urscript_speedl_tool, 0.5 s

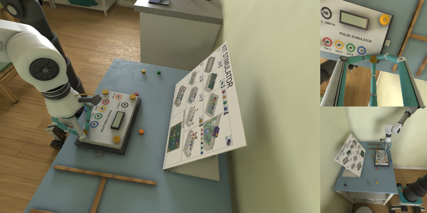R -219 495 263, 0 100 1, -42 0 -91, 19, tips 0 -16 199, 13 8 199, -14 8 199. Base. Camera 557, 6 78 62, 100 -8 0

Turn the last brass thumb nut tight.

speedl(in_tool([0.000, 0.000, -0.001, 0.00, 0.00, -1.35]), a=5)
rq_move(216)
set_thumb([0.000, -0.022, 0.004])
set_index([0.018, 0.013, 0.005])
set_middle([-0.016, 0.013, 0.005])
set_base([0.000, 0.000, 0.000])
